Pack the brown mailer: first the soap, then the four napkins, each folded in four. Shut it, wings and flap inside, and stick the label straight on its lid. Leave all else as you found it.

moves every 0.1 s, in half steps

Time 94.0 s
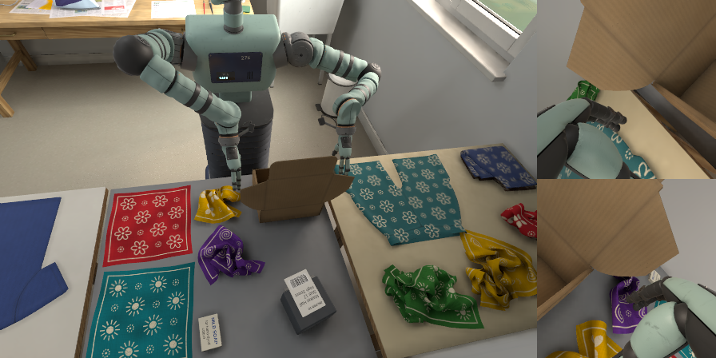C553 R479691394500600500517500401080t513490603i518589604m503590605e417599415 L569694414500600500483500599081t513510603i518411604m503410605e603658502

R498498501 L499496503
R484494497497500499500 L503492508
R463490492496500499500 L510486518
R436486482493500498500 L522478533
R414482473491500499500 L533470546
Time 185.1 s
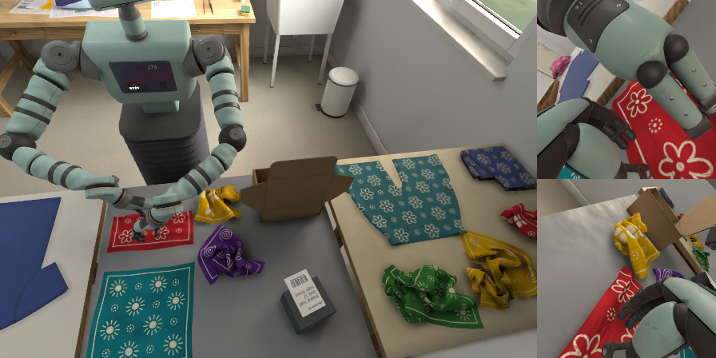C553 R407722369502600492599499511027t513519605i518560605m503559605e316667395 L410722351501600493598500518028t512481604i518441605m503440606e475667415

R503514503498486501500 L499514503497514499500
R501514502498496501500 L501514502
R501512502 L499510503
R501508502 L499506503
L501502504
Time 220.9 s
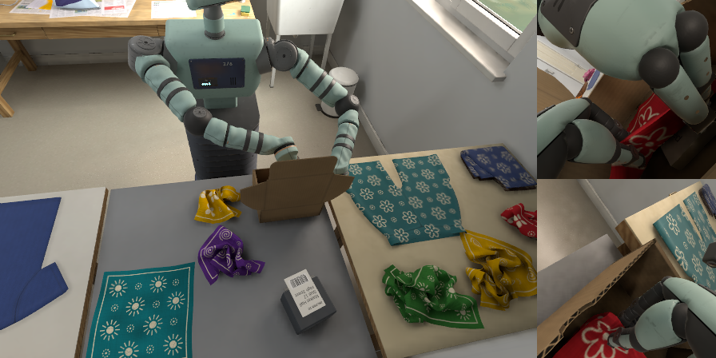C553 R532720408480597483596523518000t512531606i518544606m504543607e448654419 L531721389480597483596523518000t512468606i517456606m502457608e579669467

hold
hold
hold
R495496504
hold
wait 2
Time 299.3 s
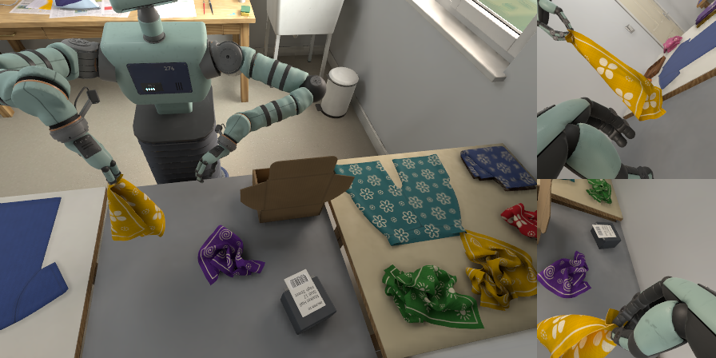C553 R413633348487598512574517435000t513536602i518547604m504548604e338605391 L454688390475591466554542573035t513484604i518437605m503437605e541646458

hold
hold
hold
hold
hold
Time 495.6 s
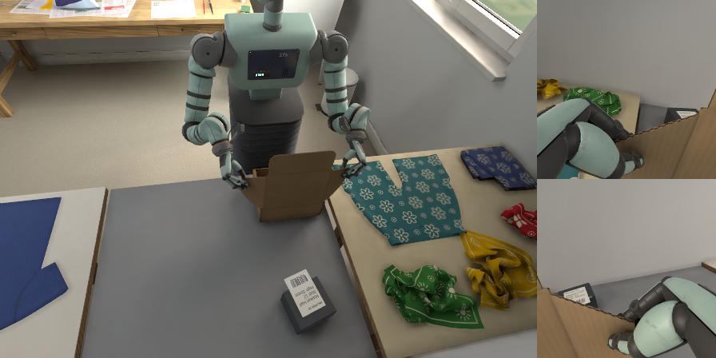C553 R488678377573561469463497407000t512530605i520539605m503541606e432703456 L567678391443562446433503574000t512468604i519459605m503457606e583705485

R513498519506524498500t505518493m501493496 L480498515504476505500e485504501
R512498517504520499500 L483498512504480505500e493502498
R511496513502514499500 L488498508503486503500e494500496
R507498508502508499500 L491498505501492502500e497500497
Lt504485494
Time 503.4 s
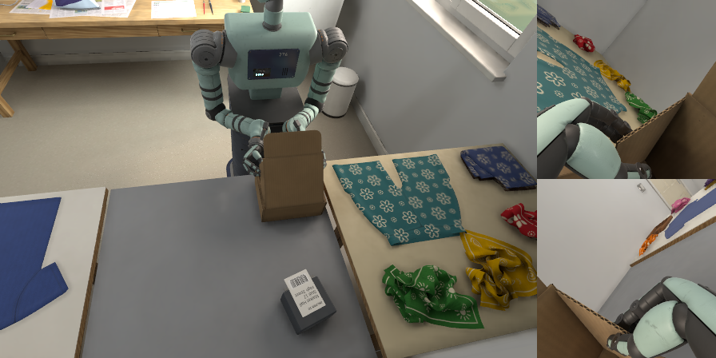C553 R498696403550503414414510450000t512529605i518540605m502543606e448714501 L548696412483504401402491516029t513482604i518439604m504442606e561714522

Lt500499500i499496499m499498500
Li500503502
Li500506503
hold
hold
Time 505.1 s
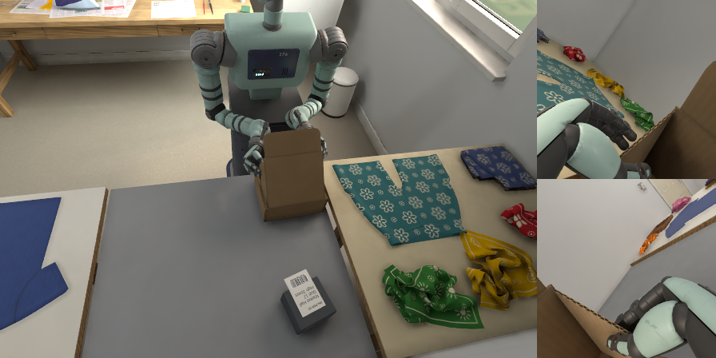C553 R499696403551503414414510450000t512529605i518539605m503542606e447714501 L548691421478509403402499522026t513480604i518442605m504442605e567713530

L533492503506512481500
L543492502506512481500m500499500e556492508
L545492501506512481500i500499500e550490510
L540490499507512478500
L530488496509514476500
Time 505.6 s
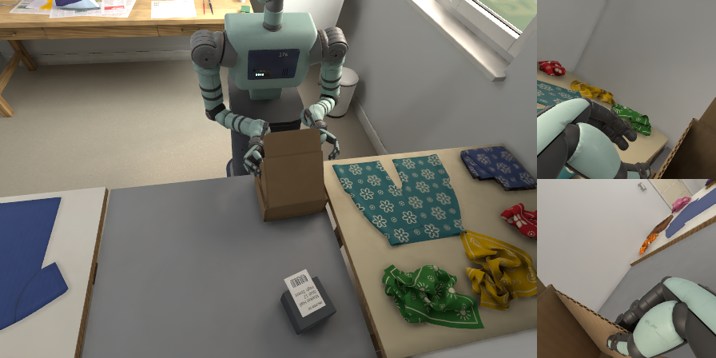C553 R499696403551503414414510450000t512529605i518539605m503542606e447714501 L559690421469521407408517535026t513480604i518441605m504442605e582710531

L526486489509514476500
L524484483509514476500
L522482478510516473500
L520480474510516473500e575466455
L518476473508516474500
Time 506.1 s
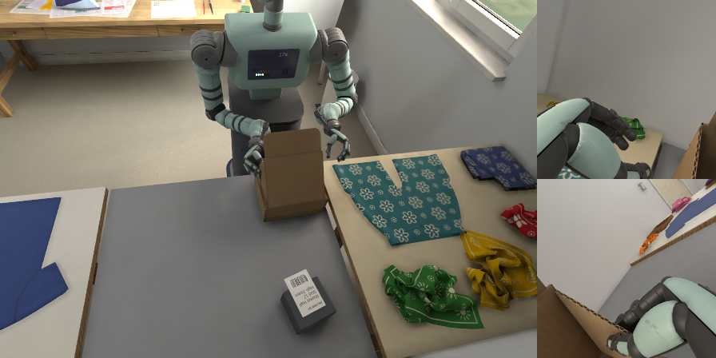C553 R499696403551503414414510450000t512529605i518539605m503542606e447714501 L565687417463536414419532549026t513480604i518441605m504442605e601704523

L514476472510516473500
L509478478509514476500
L502486489504508486500
L499492498
hold
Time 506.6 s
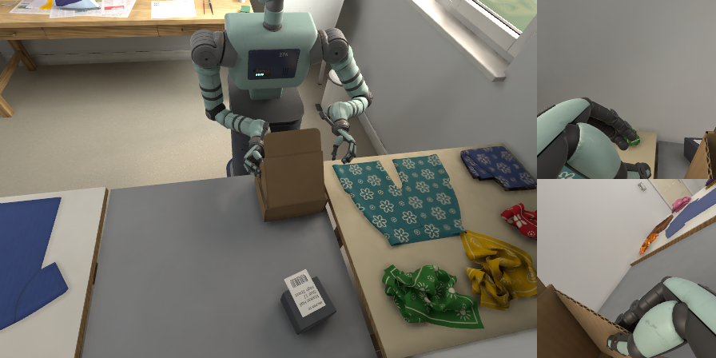C553 R499696403551504414414510450000t512529605i518539605m503542606e447714501 L567683412462549421432543559026t513480604i518441605m504442605e612697515

hold
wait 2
L498500501
hold
L496498501
hold
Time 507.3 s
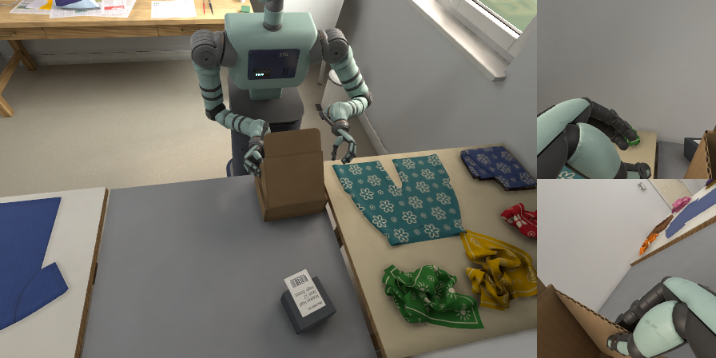C553 R499696403551504414414510450000t512529605i518539605m503542606e447714501 L567683412462548421432543559026t513480604i518441605m504442605e611697515

hold
L500484489504508488500t500502500i500499500m500498500
L500472477510516475500t500507500i500493500m500492500
L498466471511518471500t500513500i500488500m500487500e554438437
L496462472510518469500t500513500i499487500m500487500
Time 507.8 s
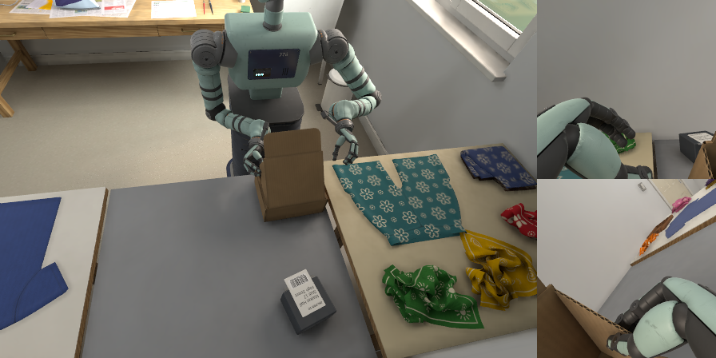C553 R499696403551504414414510450000t512529605i518539605m503542606e447714501 L567679407463558428444548568038t513486604i518435605m504435605e619689506

L493458473510518469500
L491456474511518471500
L488458477511518471500
L487458481510518469500
L485460486509518471500
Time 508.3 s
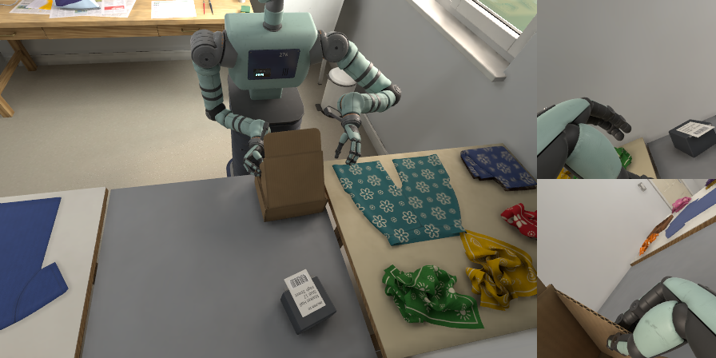C553 R499696403551504414414510450000t512529605i518539605m503542606e447714501 L565669401471575440472553580055t513495604i517427605m504427605e628671490

L480462492510518473500e512434456
L471462497510516473500e502442453
L459460497509514476500e489456444
L446460498507514478500e478464436
L438464498508514480500e467466431
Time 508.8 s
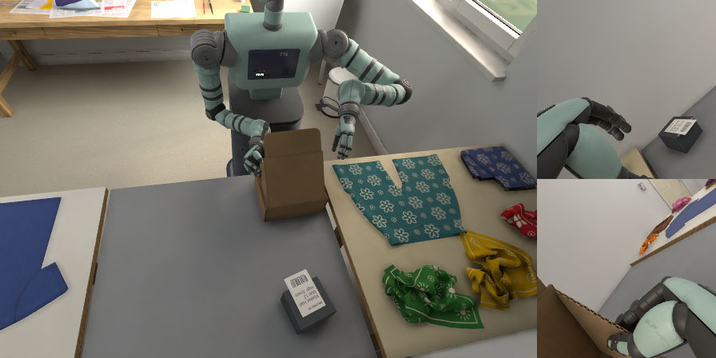C553 R499696403551504414414510450000t512529605i518539605m503542606e447714501 L557660399482585451497550587056t513495604i517427605m504427605e626657475

L434466500508512480500
L434470500506512481500
L439480500506512481500
L444488503505510485500
L449494505
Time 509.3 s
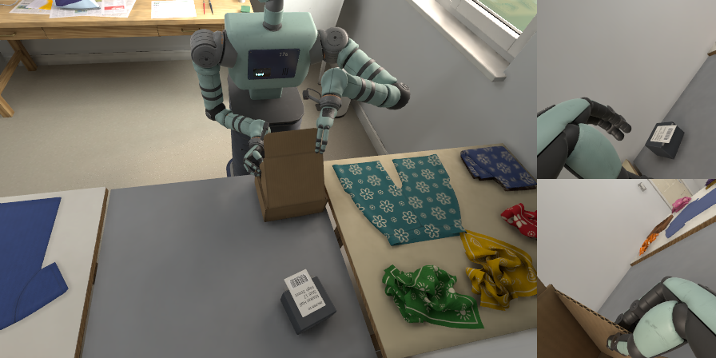C553 R499696403551504414414510450000t512529605i518539605m503542606e447714501 L542655399492590457513543589056t513495604i517427605m504427605e615649458

L452496508499502498500
L455500510
L457502511500500500500
L458506513
L460508514
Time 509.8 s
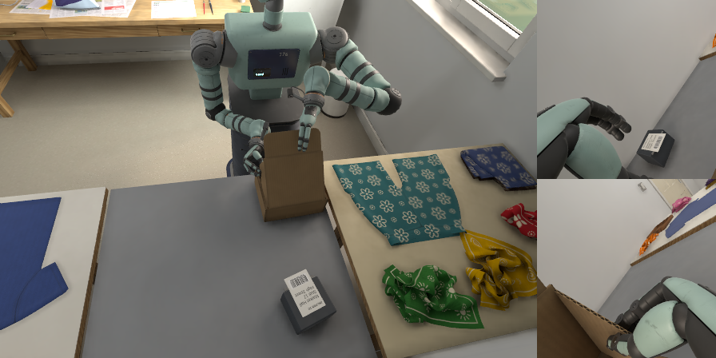C553 R499696403551504414414510450000t512529605i518539605m503542606e447714501 L529655400493591458515543589056t513495604i517427605m504427605e605650450

L468508511
L475506509
L487504507
hold
hold
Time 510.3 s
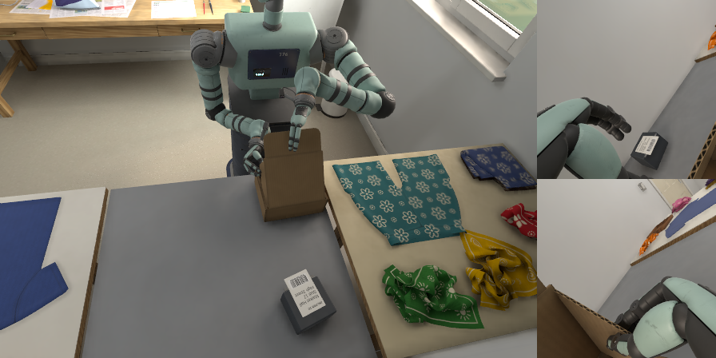C553 R499696403551504414414510450000t512528605i518539605m503542606e447714501 L523658402493591458515542589056t513495604i517427605m504427605e600651447

hold
hold
L499496504504498499500t500501500i500499500m500499500
L498498507506494500500
L498498511510492499500
L499498515514490497500
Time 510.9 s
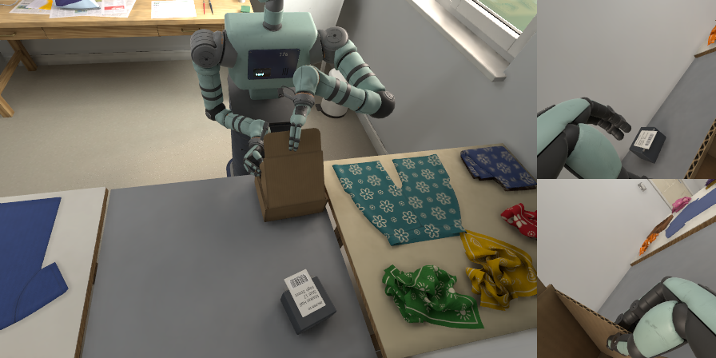C553 R499696403551504414414510450000t512528605i518539605m503542606e447714501 L523658403494592461513539591057t513496604i517426605m504426605e599650446

L499498515515488499500
L499500515515488499500
L498498513512490498500
L499498509510492499500
hold
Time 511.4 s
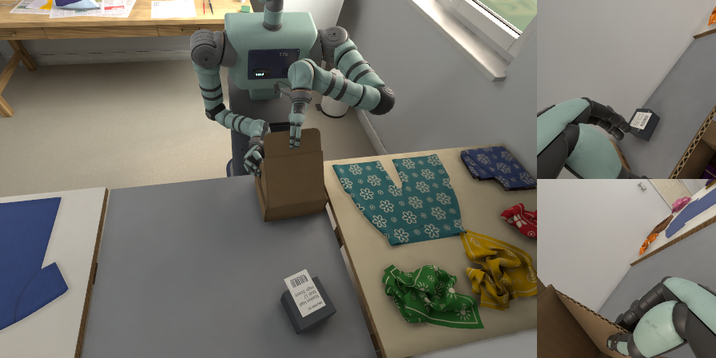C553 R499696403551504414414510450000t512528605i518539605m503542606e447714501 L523658407499596473503527596057t513495604i517426605m504426605e596644444

hold
Lt500501500
hold
Rt501509497i499498499m501495497
Rt500503499i500499500m500498499 Lt500502500
Rt500499500i500501500m500501500
Rt500499500i500502501m500502500
Rt500499500m500502500
Rt500498500i500503501m500503500 Lt501501500
Rt501495500i500508501m500507500
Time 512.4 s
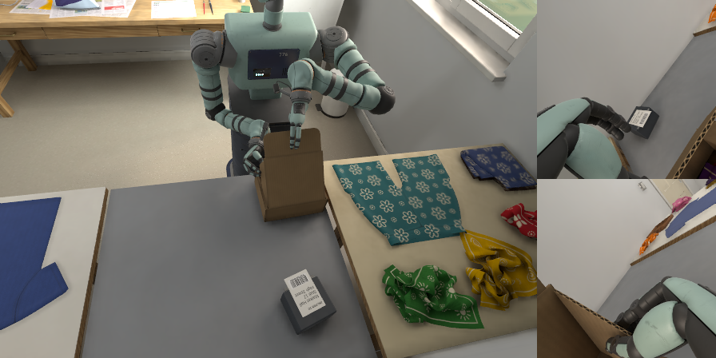C553 R499696403551504414414510450005t512525605i518541605m503545606e447714501 L523658407499597474503526597058t513496604i517426605m504426605e596643444

Rt501490499i501518500m500513499
Rt501490499i500519500m500513499
Rt500494500i500515500m501510500
Rt500499500i500507499
Rt500502500
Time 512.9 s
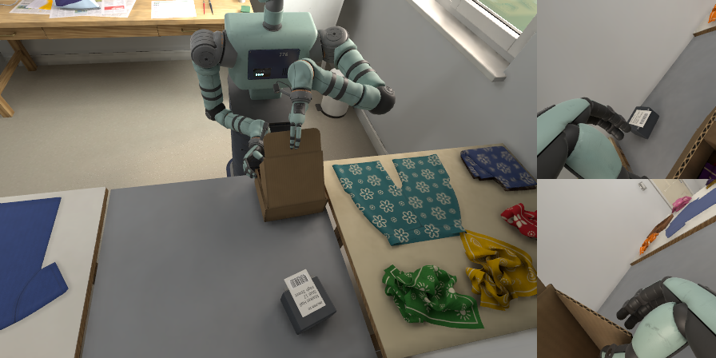C553 R499696403551504414414510450030t513517604i518560606m503559605e447714501 L523658407499597474503526597058t513496604i517426605m504426605e596643444

Rt500503500
hold
R499496503
hold
R499496504
R499496504
R498494505
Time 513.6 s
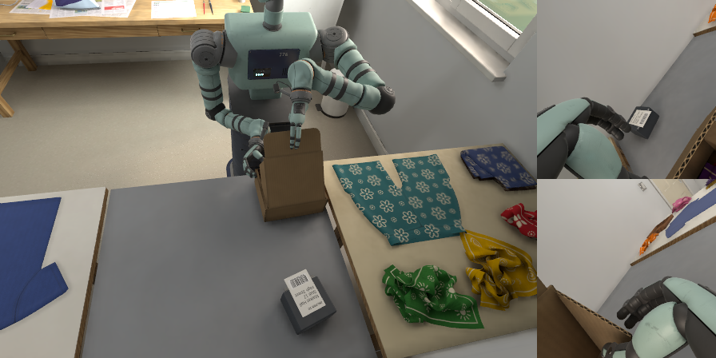C553 R499696403551504414414510450028t513519604i518560605m504559605e447714502 L523658407499597474503526597058t513496604i517426605m504426605e596643444

R497492510
R496490514
R495488523
R493482530
R491480535
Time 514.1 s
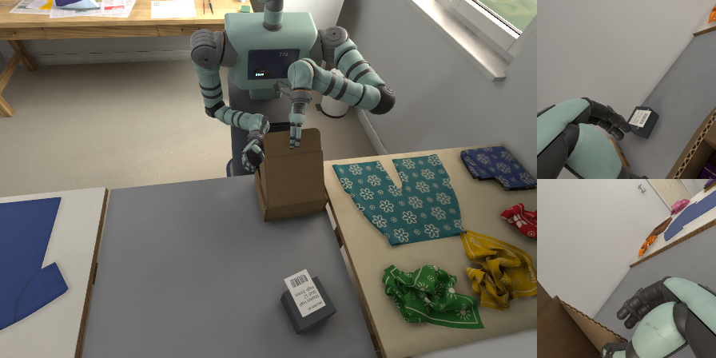C553 R497693409551504414414510450028t513519604i518560605m504559605e446713506 L523658407499597474503526597058t513496604i517426605m504426605e596643444

R491480535
R493484530
R498488524498500501500
R508492518493498509500
R519496512488496515500
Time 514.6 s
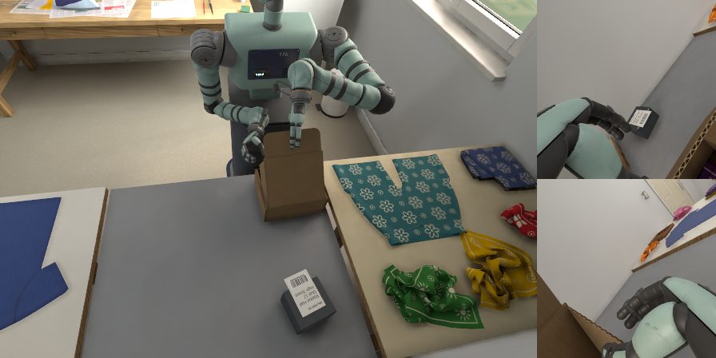C553 R498690415552503414414504449028t513519604i518560605m504559605e444712511 L523658407499597474503526597058t513496604i517426605m504426605e596643444

R515498505
hold
R501496502498500501500 Lt500501500
hold
hold
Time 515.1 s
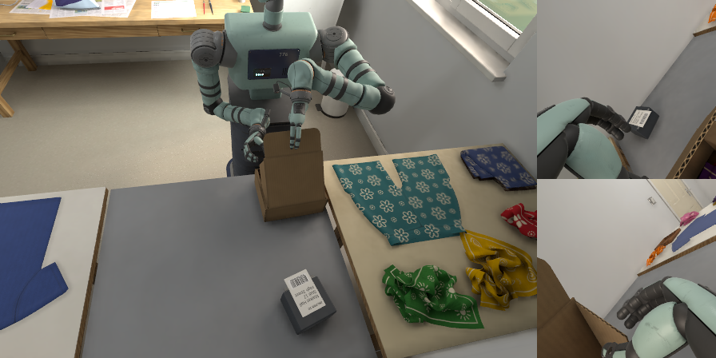C553 R499690416552502415415500448028t513519604i518560605m504559605e444713510 L523658407499597474503526597058t513496605i517426605m504426605e596643444

R526498508494498508500t500497500i500503500m500503500e505504483
R553498513489496517500t500492500i500508500m500509500e514506474
R561498510486496520500t500489500i500510500m500511500e520506472
R558498509486496520500
R555496506486494520500
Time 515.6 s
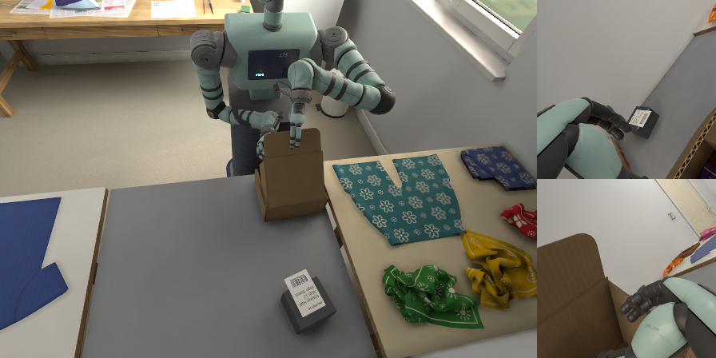C553 R513690418554501416418481447048t513509605i518570605m504570605e448714504 L523658407499597474503526597058t513496605i517426605m504426605e596643443

R552496503484494520500
R548496498484496520500
R545496495486496520500
R533494493489496517500
R520492491490496514500
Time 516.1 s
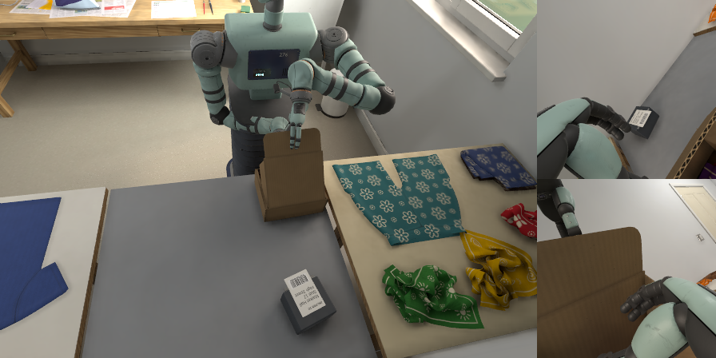C553 R525689416557500418425460448050t513508604i518570605m504571605e453714495 L523658407499597474503526597058t513496605i517426605m504426605e596643443

R511492488 Lt500500499
R507490485 Lt499500500
R505488485 Lt500499500
R504488486 Lt500500501
R502488489
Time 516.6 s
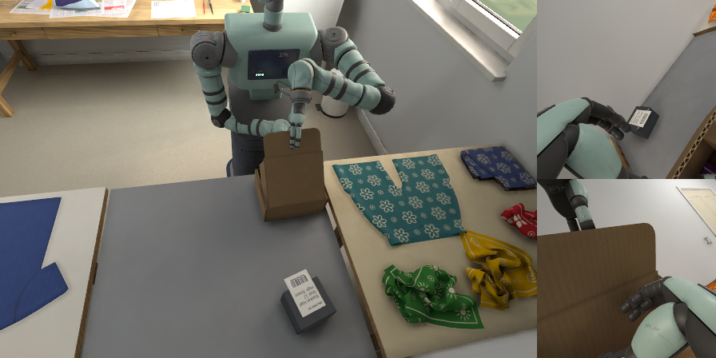C553 R527687412558500418426458448050t513508604i518570605m504571605e455714491 L523658407499597474503526597057t513495605i517426605m504426605e596643443

R501490491
hold
Lt500501499
R498496501
hold
hold
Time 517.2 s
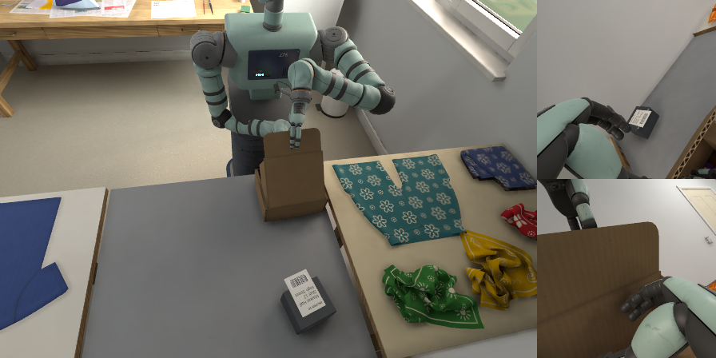C553 R527686411558500418426458448050t513508604i518570605m504571605e455713490 L523658407499597474503526597057t512496604i517426605m504426605e596643443

hold
R500494500e497500484
R501490496e496498476
R502488493e496498476
R500490494e497498480
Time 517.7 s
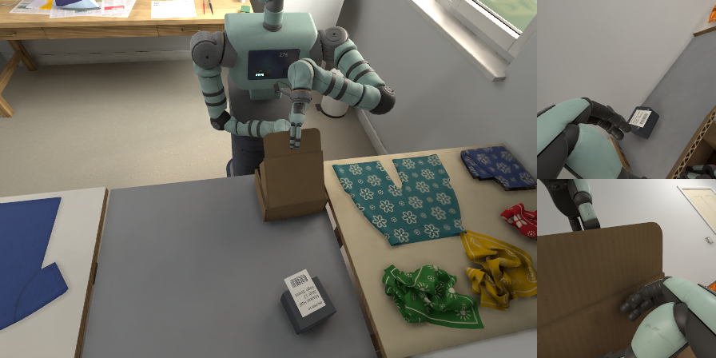C553 R528685410558500418426458448050t513508604i518570605m504571605e455713486 L523658407499597474503526597057t512496604i517426605m504426605e596643443

hold
R500494500
hold
Ri500501500 Lt501501501
hold
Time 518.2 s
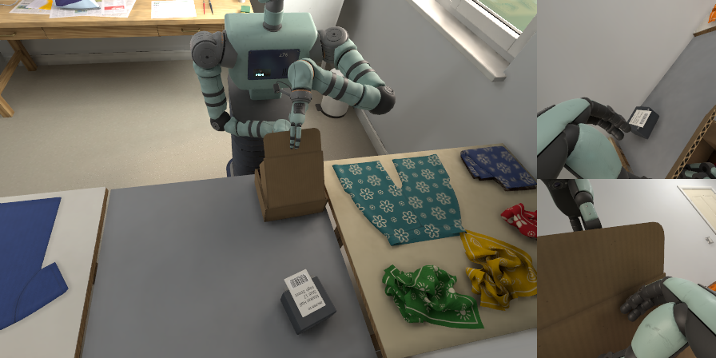C553 R528684409558500418426458448050t513508604i518570605m504571605e455713485 L523658407499597474503526597057t512495604i517426605m504426605e596643443

R499498503 L498500507
L497504510
L496508512
L495510515t501502500
L496512514
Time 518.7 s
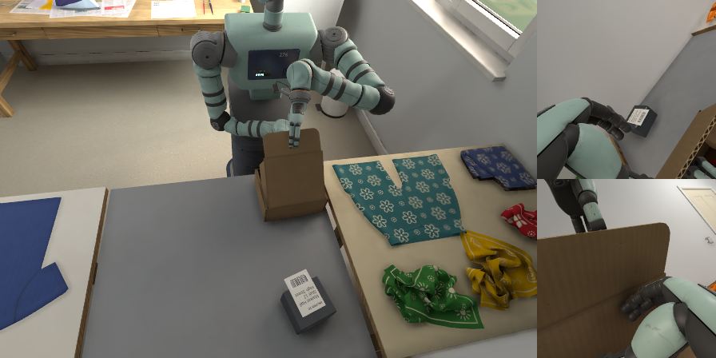C553 R528685409558500418426458448050t513508604i517570605m504571605e455713485 L523661410499597474503526597055t512494605i517426605m504426605e596644443

L496514512t501504499
Ri500502501 L496514512
Ri501504501 L496514512t501505499
L497512510
Ri502506500 L496510508t501507500
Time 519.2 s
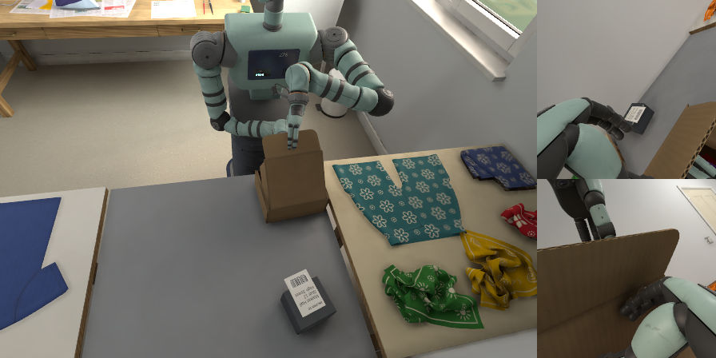C553 R528685409558500418426458448049t513508604i517567606m504571605e455713485 L522664412499597474503526597055t512493604i517426605m504426605e596645444

Lt501507500
Ri502507500 Lt501507500
hold
Ri502508500 Lt501507499
Ri502508499
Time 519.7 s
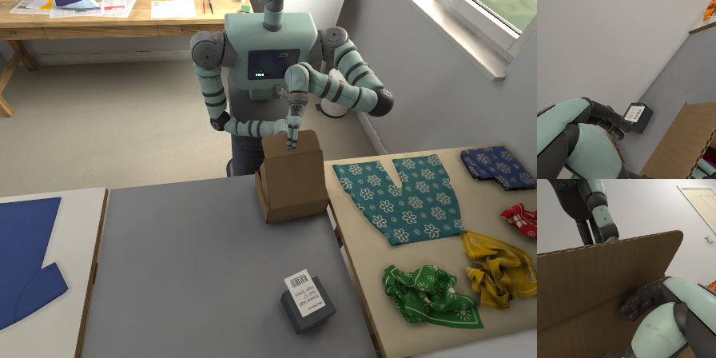C553 R528685409558500418426458448050t513508604i518569606m504571605e455713485 L522665412499597474503526597056t513495604i517426605m504426605e596646444

Lt501508499
hold
Lt500507500
Lt500507500
L499500504
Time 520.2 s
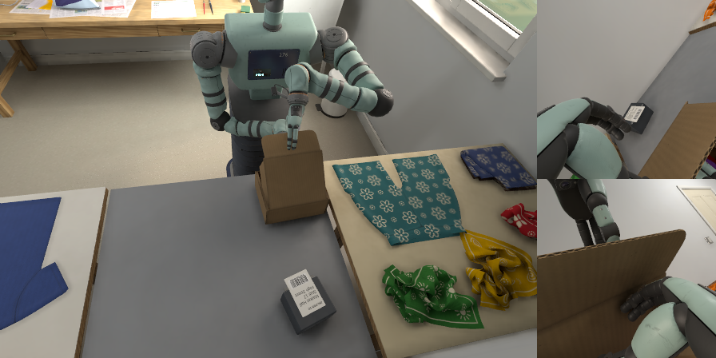C553 R528685410558500418426458448050t513508604i518571605m504571605e455713485 L522665412499597474503526597058t513497605i517426605m504426605e596646444

L498504505
L498508505
L498512507t499505499
L498516507
Ri501506501 L498518507
